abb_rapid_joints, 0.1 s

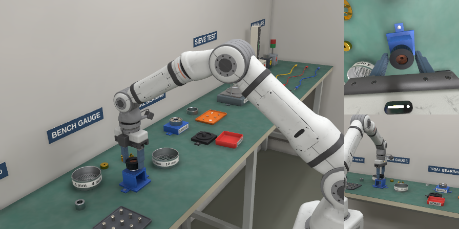R joints 0 43 77 0 60 -82, 700 0 86, 0 0 -100, -99 15 0, 60. Torso joints 428. Camera 70 818 675, 46 -80 -38, -87 -49 -3
MoveAbsJ [0.1,43.3,76.9,0.2,59.9,-81.8], vmax, fine, tool0;
g_MoveTo 59.5;
Set_torso [428.3];

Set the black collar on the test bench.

MoveAbsJ [0.1,43.3,77.0,0.3,59.8,-52.3], vmax, fine, tool0;
